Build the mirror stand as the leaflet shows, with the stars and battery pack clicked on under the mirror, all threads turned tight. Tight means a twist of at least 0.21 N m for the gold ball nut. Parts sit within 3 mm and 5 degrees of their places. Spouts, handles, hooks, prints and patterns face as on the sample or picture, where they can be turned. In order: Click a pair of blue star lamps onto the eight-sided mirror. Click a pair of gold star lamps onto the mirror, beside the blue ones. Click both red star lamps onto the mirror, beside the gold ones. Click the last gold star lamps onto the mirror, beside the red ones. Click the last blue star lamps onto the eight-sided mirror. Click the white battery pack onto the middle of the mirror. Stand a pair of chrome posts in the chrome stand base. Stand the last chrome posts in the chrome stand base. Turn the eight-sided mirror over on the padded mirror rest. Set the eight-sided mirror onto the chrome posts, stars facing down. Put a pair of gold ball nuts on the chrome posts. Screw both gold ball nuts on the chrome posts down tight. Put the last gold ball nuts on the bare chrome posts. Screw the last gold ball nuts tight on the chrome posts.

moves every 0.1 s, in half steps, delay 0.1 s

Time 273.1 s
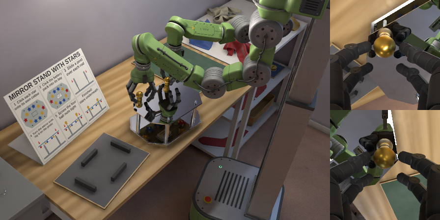C540 R527755614500600500439500579036t519474646i518526646m482526646r482474646e600700637 L496755576500600500595500532037t518526646i518474647m482474647r482525647e566721562

Rt500504500i500495500m500495500r500505500 L504498501500498500500t500496500i500505500m500505500r500495500
Rt500499500i500501500m500495500r500504500 Lt500501500i500500499m500505500r500495500
Ri500499500 Lt500499500i500501500m500502500r500498500
Rt500506498i500494498m500496498r500505498 Lt500494498i500508497m500505498r500495498
R502500499499508502500t500511497i500487496m500491496r500511496 L500498500500508500500t500489497i500515496m500510496r500490496
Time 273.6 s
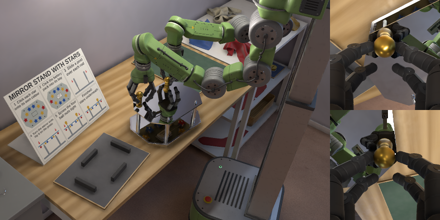C540 R527755614500600500438500579029t519477647i518522647m482519646r482482646e600700637 L496755576500600500594500534029t518522647i518477647m482481647r482519647e567721562

R506500493499548502500t500515496i500483494m500486495r500515494 L496498499500546500500t500487495i500519493m500514494r500486494
R508498488500590500500m500489496 L490498499499584502500i500518494m500511496
R506498485500612500500i500483494 L485498502499604502500t500488496i500518494m500507498r500493498
R502498484500616500500r500503499 L486496506500608500500i500519494
R499498483500618500500 L487496509500610500500r500498500
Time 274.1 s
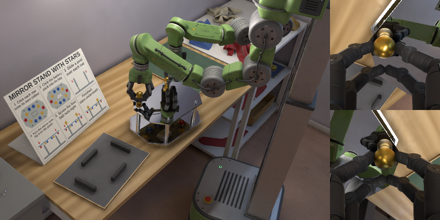C540 R528756612500600500489500599024t519480647i518520646m482508642r482495642e600703636 L494756576500600500599500483025t518519646i518479646m482493642r482507641e565719562

R496498484500618500500 L488498513500610500500
R491498487499616502500 L492498514500608500500
R489498488499616502500 L497496518500608500500
R488498492500616500500 L501498519499608502500
R485498496500618500500 L503498519500610500500
